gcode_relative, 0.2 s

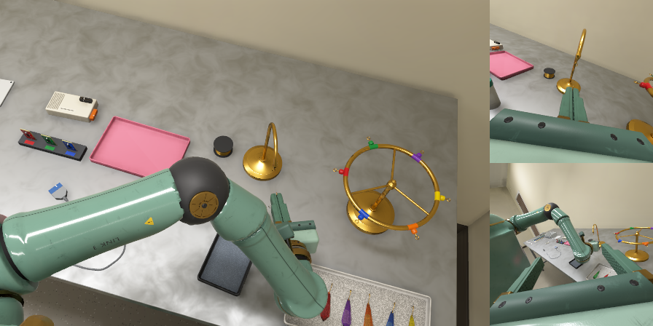R 468 -202 292, 1 100 -7, 100 -1 -7, 110. L 580 189 108, 45 86 -24, 89 -46 0, 0. Camera 261 -53 897, 34 38 -86, 82 -57 7

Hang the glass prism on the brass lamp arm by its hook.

T2 G91 G1 X2.9 Y0.3 Z0.3 A0.2 B-0.4 C0.0 S0.0
